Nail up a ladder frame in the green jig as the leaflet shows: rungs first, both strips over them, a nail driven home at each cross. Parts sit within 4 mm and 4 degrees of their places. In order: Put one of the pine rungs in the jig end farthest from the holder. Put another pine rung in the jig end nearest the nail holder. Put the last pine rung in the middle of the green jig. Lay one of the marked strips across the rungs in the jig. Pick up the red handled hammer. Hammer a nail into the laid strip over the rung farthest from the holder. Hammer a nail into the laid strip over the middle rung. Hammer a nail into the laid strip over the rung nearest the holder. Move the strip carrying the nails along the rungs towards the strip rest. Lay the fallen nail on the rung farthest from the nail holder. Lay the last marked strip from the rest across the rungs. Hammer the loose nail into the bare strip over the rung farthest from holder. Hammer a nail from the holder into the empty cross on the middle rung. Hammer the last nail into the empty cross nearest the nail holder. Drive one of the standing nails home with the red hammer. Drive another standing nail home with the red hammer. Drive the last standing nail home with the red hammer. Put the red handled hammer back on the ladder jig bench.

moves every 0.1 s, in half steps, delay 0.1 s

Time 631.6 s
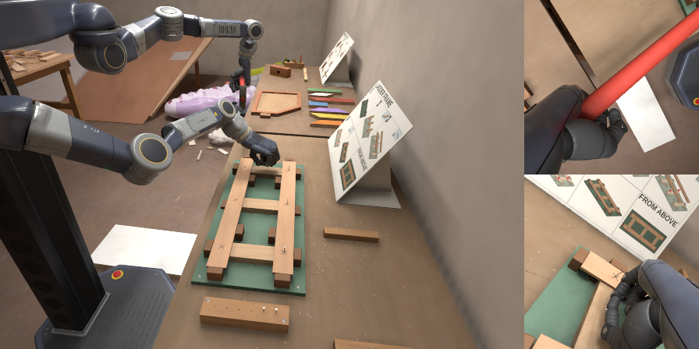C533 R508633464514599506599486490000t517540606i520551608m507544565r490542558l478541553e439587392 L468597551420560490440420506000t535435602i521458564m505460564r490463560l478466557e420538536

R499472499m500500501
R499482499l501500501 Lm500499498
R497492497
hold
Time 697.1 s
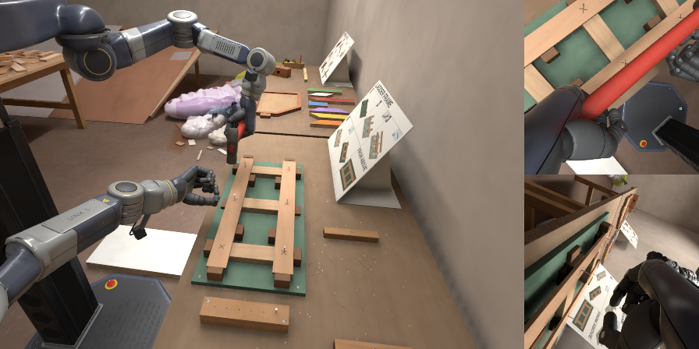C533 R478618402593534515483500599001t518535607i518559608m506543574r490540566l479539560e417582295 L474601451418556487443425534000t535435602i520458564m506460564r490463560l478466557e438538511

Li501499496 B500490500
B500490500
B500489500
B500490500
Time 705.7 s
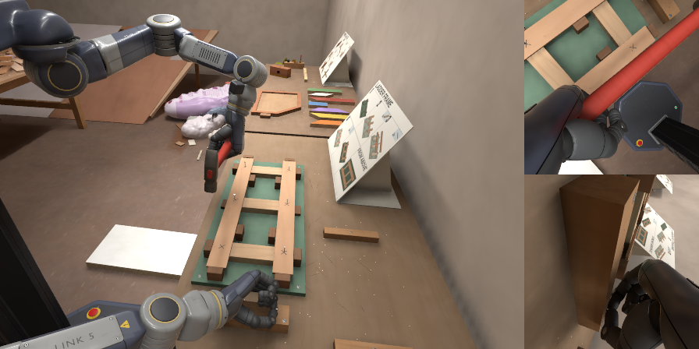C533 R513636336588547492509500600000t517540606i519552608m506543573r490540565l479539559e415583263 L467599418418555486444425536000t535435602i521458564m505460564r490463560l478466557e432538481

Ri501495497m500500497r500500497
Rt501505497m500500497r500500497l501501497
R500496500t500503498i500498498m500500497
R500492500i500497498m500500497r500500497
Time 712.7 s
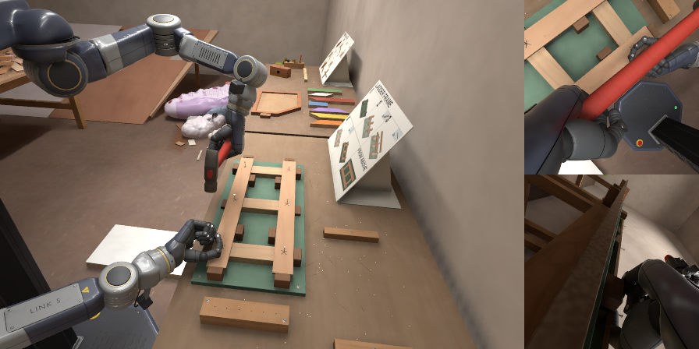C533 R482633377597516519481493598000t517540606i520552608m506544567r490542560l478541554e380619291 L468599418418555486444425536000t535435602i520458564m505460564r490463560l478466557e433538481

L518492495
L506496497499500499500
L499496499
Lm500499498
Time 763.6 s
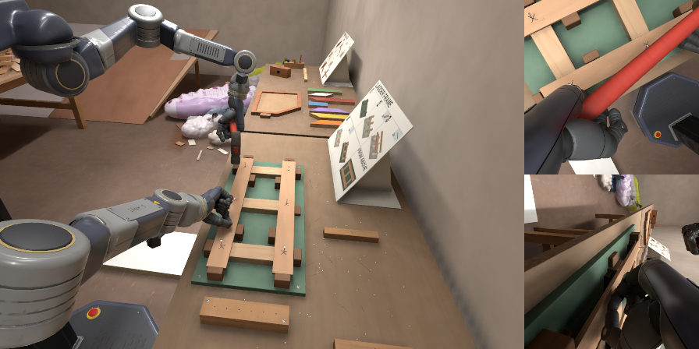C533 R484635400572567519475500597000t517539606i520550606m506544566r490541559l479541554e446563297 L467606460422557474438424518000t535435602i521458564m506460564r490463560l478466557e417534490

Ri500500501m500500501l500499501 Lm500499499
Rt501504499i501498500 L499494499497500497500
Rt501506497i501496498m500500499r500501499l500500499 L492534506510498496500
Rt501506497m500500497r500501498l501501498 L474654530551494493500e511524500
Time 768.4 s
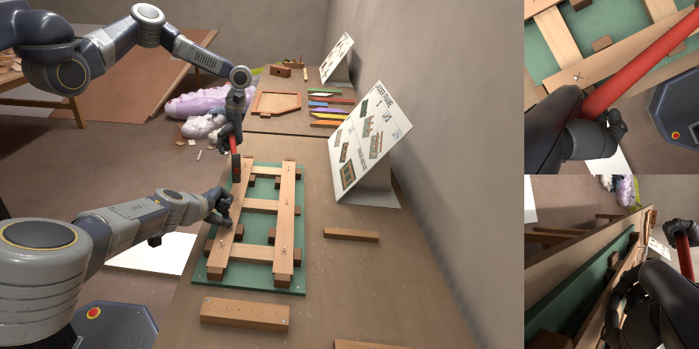C533 R485635400572567519475500597000t517539606i520550606m506544567r490542559l479540554e447563297 L466615463424562479435424510000t535435602i521458564m505459564r490463560l478466557e417533490

Ri500499500 L496512499501500501500m500500498e504504498
Rr500500501 L528334468441506501500e468476511
Rt501504499i501498500 L508440488483502498500e489488503
Rt501507497i501496498m500500498r500501499l500500499 L472648526552496495500e536528488
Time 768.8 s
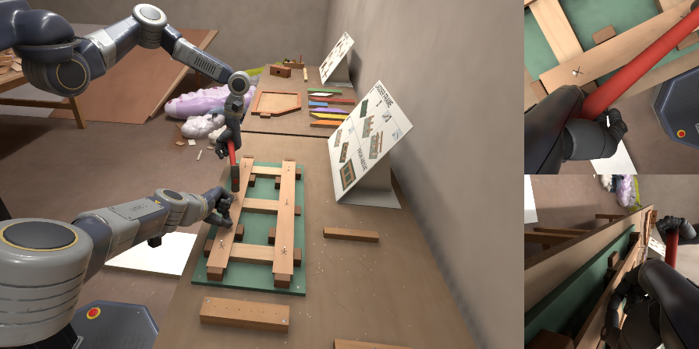C533 R485635400572567519475500597000t517539605i520550606m506544568r490541560l478540555e447563297 L465617463424561479436424509000t535435602i521457564m505460564r490463560l478466557e417533489

Rm500500497r500501497l500501498 L481596515530498498500m500499498e522520494
Ri500495498m500500497 L523374473453506500500i499499497e471484511
Rm500500497r499501497l500501498 L519372480458504501500e473478508
Rt501506498m500501498 L485574510525498497500e521512492
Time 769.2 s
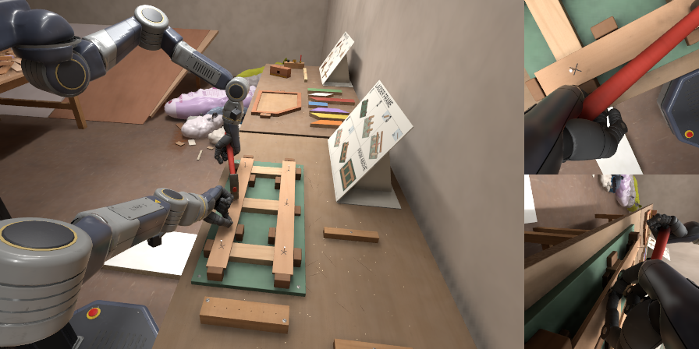C533 R485634400572567519475499597000t517540605i521550606m506544565r490542558l478541553e446563297 L465621464424562482436423505000t535435602i521457565m505460564r490463560l478466557e418534489

Rl500500498 L471650525549494497500i500499497e536526488
Rt501502499i499499499m500501498r500501498l500500498 L504466490486502500500m500498499e492496503
Rt501501499i499500500m500500501r500500501l501500500 L532310467435506501500e464476512
Rm500499503r500499503l501499502 L523342470446508498500r499493492e480484506
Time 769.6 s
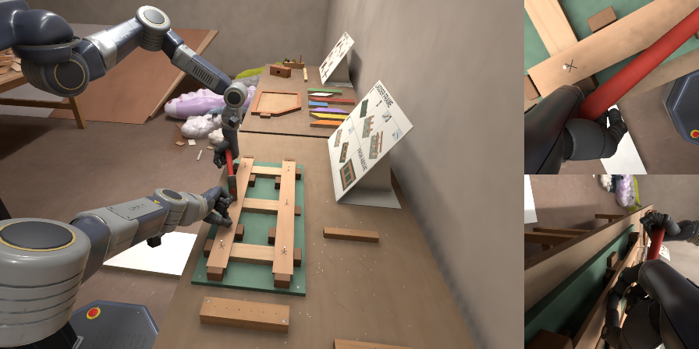C533 R484635400572567519475499597000t517540605i521550606m506545563r490543556l478542551e446563297 L463626465424564485436423500000t535435602i520458564m506460564r490463560l478466557e419534489

Rm500499504l501499503 L504442487476504499500
Rt500501500m500499503r500499503l501499503 Li501499496
L501496499
Ri500500501m500500501
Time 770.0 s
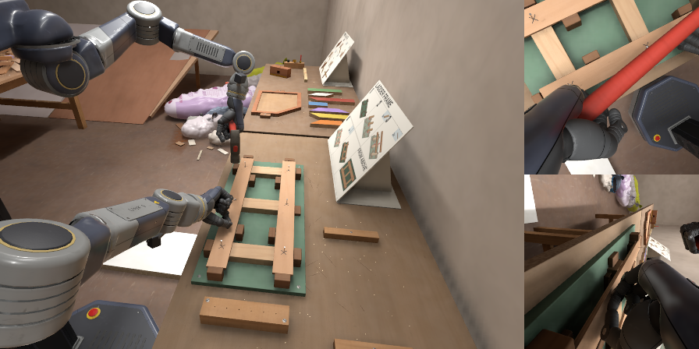C533 R484635400572567519475500597000t517539605i520550606m506544566r490542559l479541554e446563297 L466607461423558473436425519000t535435602i520458564m506460564r490463560l478466557e416532490

Rm500500501 Ll499493491
hold
L490550507514498497500
L471678530559492496500l500493491e528528494
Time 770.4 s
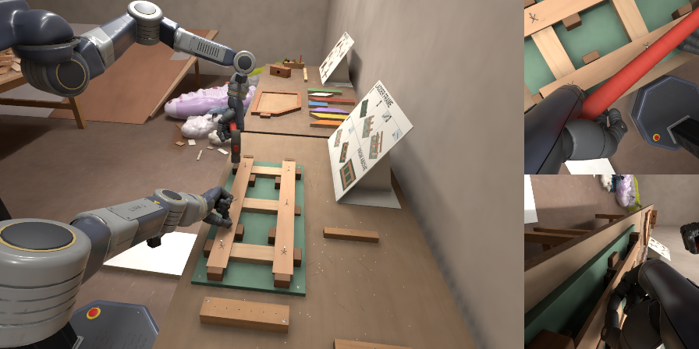C533 R484635400572567519475500597000t517539606i520550606m506544568r490542560l479540554e446563297 L467608461423559474436425518000t535435602i521458564m506460564r490463560l478466557e416532489

L468684530558494497500e539532488
L503474491484504499500e494502503
L523354473448506500500e466482512
Ri500501501 L497508500504500496500e500500500
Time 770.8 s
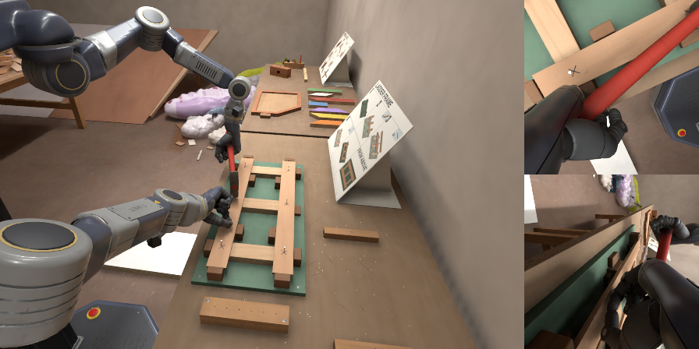C533 R484635400572567519475500597000t517539606i520550606m506544568r490542560l479540554e446563297 L465621463424561480436423507000t535435602i521458564m506459564r490463560l478466558e419536489

L470652529552494495500e532526489
L494510500500500500500i499499497e500502500
L528340468443506501500m500499498e466480512
L504462493490502499500i500499497l500493490e493492502
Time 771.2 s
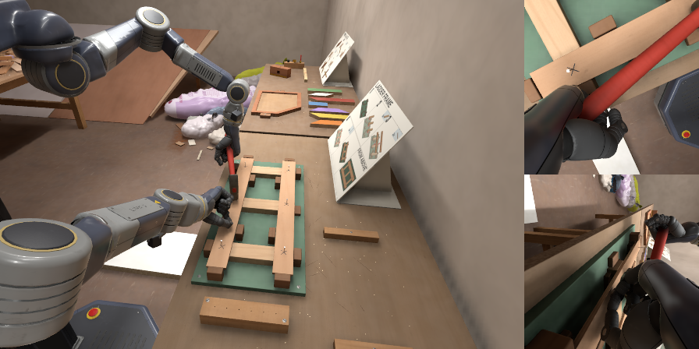C533 R485635400572567519475500597000t517539606i520550606m506544568r490542560l479540554e446563297 L465623464424562481436423505000t535435602i521458564m506459564r490463560l478466558e420536489

L468652528554496496500i500499497e538526486
L486554509517500500500e511512497
Ri500499500 L528346468443506501500e471480511
L511422488476502499500e483488506
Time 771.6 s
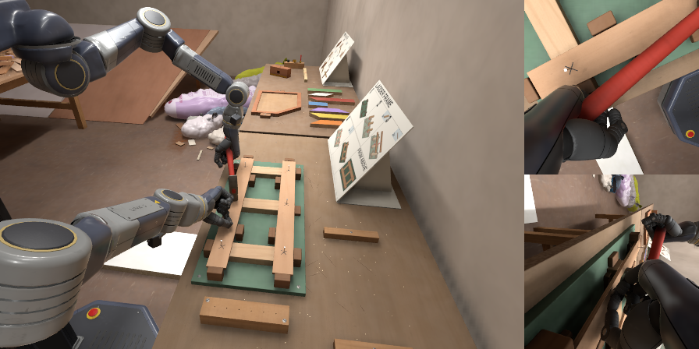C533 R485635400572567519475499597000t517539606i520550606m506544568r490542560l479540554e446563297 L464626465424562483436423502000t535435602i520458564m506459564r490463560l478466557e421536488

Rt501504498i500498500 L472636523548496493500i500499497e532526489
Rt501506497i501495498m500500499r500500499l500500499 L478594515530498498500e520516494
Rt501506497m500500497r500501498l500501498 L523368473452506501500e475482509
Rr500501497 L519388483463504501500e480482506
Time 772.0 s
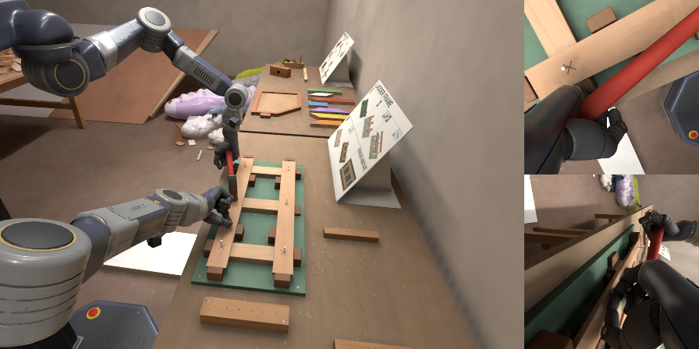C533 R485635400572567519475499597000t517540605i521550606m506544567r490542560l479540554e446563297 L463628465424563484436423500000t535435602i520458564m506459564r490463560l478466557e421536488

Rt501506498m500500497l500501498 L479600516535498495500l499493490e525518491
Rt501506498i499495498m500501498r500501498 L472622520541496498500e524522492
Rt501503499i499498499m500501498r500501498l500501498 L514412480466504501500e482492507
Rt501501499i499500500m500501500r500500499l501500500 L522366477455506501500i501498497m499499498l500493490e475482509
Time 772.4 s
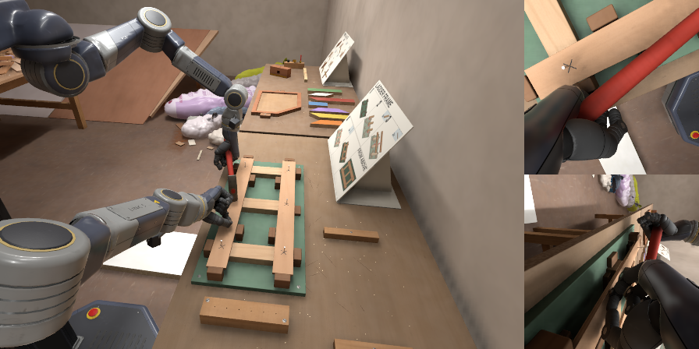C533 R484635400572567519475499597000t517540606i520550607m506544563r490543557l478542552e446563297 L463630465424564485436423499000t535435602i520458564m506459564r490463560l478466557e421536488

Rm500500502r500499502l501499502 L490552507521500495500e514506494
Rm500499503r500499503 L471640525548494496500e534522488
Rm500499503r500499503l500499502 L504462490483502500500e492496503
Ri500500501m500500502l500499502 L525348474448506503500e471480511
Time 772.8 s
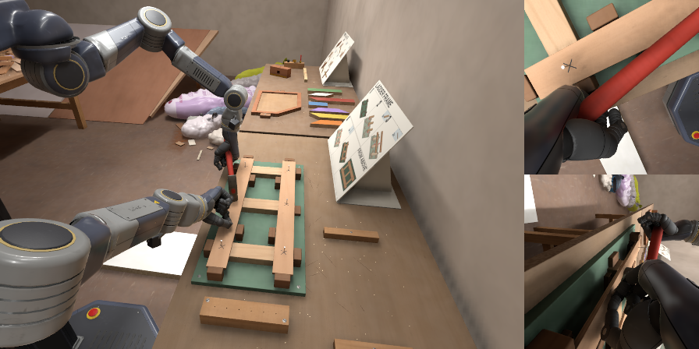C533 R484635400572567519475500597000t517539605i520550606m506544565r490542559l479541553e446563297 L462633465424564487436424497000t535435602i521458563m505460564r490463560l478466557e422536488

Rt500503499i500499500m500500502 L497504500506500497500m501499498e504500498
Rt501506498i501496499m500501500l500501500 L469652526554496496500e538526486
Ri501495498m500500498r500501498l500501498 L494512497500502500500i499499497e503506500
Rt501506498m500500497 L528340468443506501500e468476511
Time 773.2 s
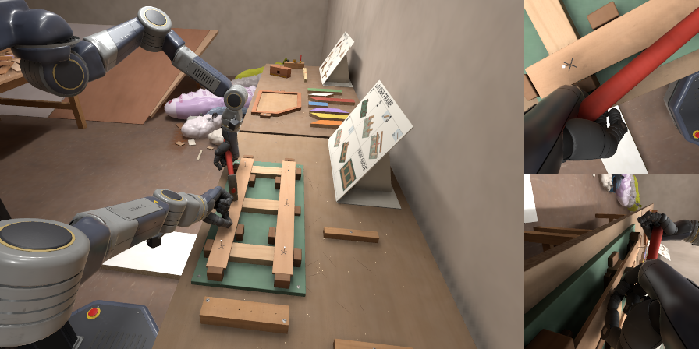C533 R485635400572567519475500597000t517540605i520550606m506544567r490542560l478541554e446563297 L462634466424564488436424496000t535435602i521458563m506460564r490464560l478466557e422536488

Rm500500497r500501497l500501498 L504462493490502499500e493492502
Ri500495498 L469652526554496496500e538528486
Rl500501499 L487556507516498501500e513510495
Rt501501499i499499500m500501498r499501498l500500499 L529346470443506501500e468478511
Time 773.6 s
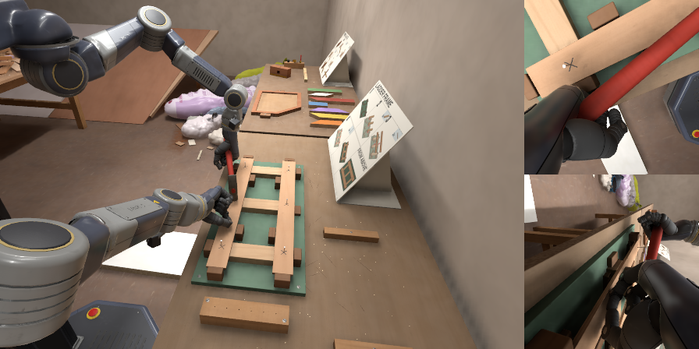C533 R484635400572567519475499597000t517540606i521550607m506545564r490543557l478542552e446563297 L462635466424564489436423495000t535435602i520458563m506460564r490464560l478466558e422536487

Ri499500500m500500501r500500501l501499501 L511422488476502499500e480484506
Rt501501499m500499503r500499502l501499502 L472636523549496495500e534524488
Rm500499504r500498503l501499503 L479594513530498498500i501498498e518520495
Rr500499502 L523368473450506500500e473484511
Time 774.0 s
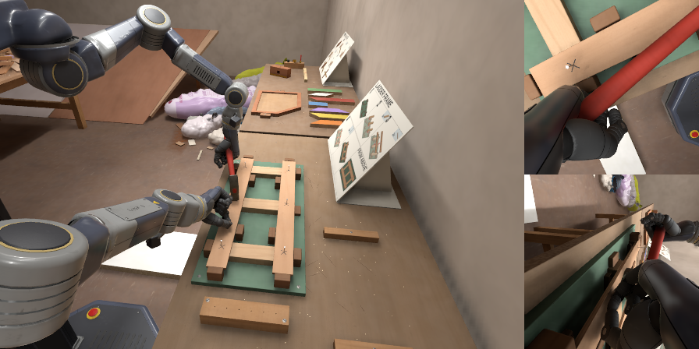C533 R484635400572567518475500597000t517539606i520550606m506544565r490542558l478541553e446563297 L462635466424564489436424494000t535435602i520458563m506460564r490464560l478466558e422535487

Rt500503499i500499500m500500502r500499502 L530306468435508501500e469474509
Rt501506498i501497499m500500501r500500501 L514390477460506498500
Rt501507497i501496498m500501498r500501498l500501498
Rt501506498m500500497 Lr500493493
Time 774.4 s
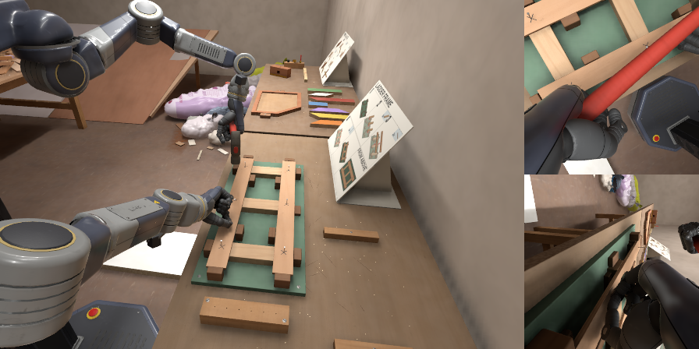C533 R485635400572567518476500597000t517540605i520551606m506544567r490541560l479541554e447563297 L467608461423558472437425520000t535435602i521458564m506460564r490463560l478466557e417531489

Ri500495498m500500497r500501497l500501498 L500496497i500499496
Rt501506498m500500498
Rl500500499 Lm499499498
Rm500501499 Lr499493492
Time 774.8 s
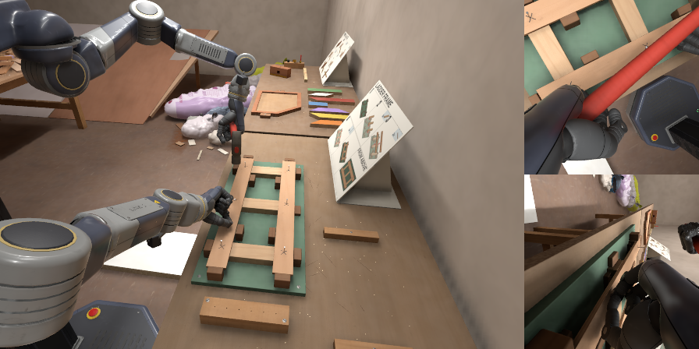C533 R484635400572567519475500597000t517540606i520550607m506544564r490543557l478542552e447563297 L467608460423557472437425520000t535435602i521458564m506460564r491463560l478466557e418532489

Rt501501499i500498500m500501499r499501499l500500499 L499506501500500497500i500500496
Ri500499500m500500501r500500501l501500501 L483606520534496496500l500493491e510514498
Rm500499503r500499502l501499502 L463722539573492493500m500499498e544534486
Rm500499504r500499503l501499503 L479610519534498494500e518518495
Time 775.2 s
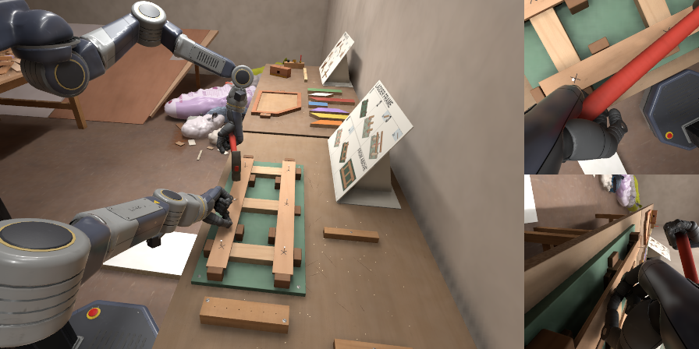C533 R484635400572567519475500597000t517539606i520550607m506545564r490543557l478541552e447563297 L464625464424562482437423503000t535435602i521458564m505460564r490463560l478466557e419533488

Rr500499502 L519376474453506497500e468484513
Rm500500502 L518372478459504500500
Ri500500501r500500501 L486572512528498494500m501499498e517512494
Rt500502499r500500501l500500501 L471650525549496497500i500498497e534526488
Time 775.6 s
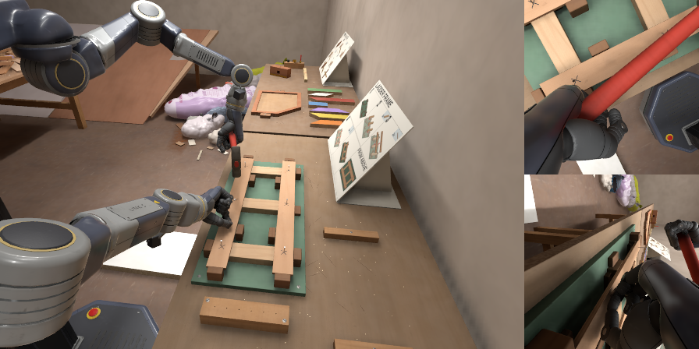C533 R484635400572567518476500597000t517539606i520551607m506544567r490542559l479541554e446563297 L465620464425563480435424508000t535435602i521459563m505460564r490463560l478466558e418532489

L505466491484502499500l500493490e490498504
L526338473443506501500e462478514
L501480496494502497500e497496500
L469660526556494496500i500499497e542530485
